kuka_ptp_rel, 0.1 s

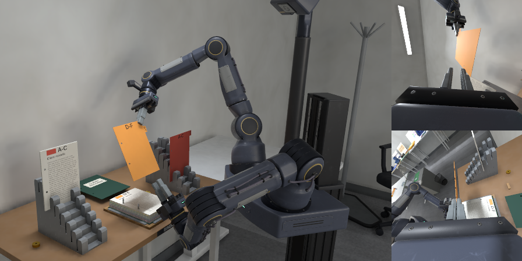R joints 11 16 -20 93 42 73 106, 480 -291 362, 34 71 -61, 55 -68 -49, 0. L joints 13 103 21 89 99 101 -121, 448 -90 180, 44 -55 71, 44 -56 -71, 18. Torso joints 576. Base. Camera 718 1175 746, -29 -92 -27, -95 29 4

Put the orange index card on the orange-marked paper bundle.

R: PTP_REL {A1 -0.35, A2 2.60, A3 -0.94, A4 -1.64, A5 2.27, A6 2.68, A7 1.68}
